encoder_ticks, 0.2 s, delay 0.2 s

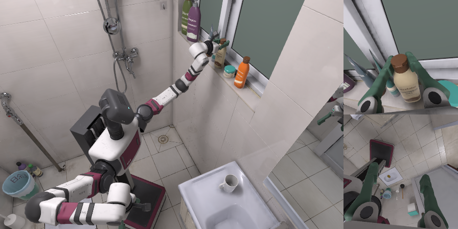R joints 15 137 114 -41 86 -159, 271 -288 1147, 0 0 -100, 0 -100 0, 100. L joints 70 79 80 11 -88 24, 399 658 1424, 54 84 -9, 84 -54 0, 23. Torso joints 701. Camera 518 -449 2016, -25 62 -75, 93 37 0
2222,3606,3351,1582,3029,238,100,2847,2950,2960,2168,1049,2325,23,701

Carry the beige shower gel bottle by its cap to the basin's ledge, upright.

2226,3597,3350,1576,3035,241,100,2937,2906,2905,2111,1048,2257,0,701
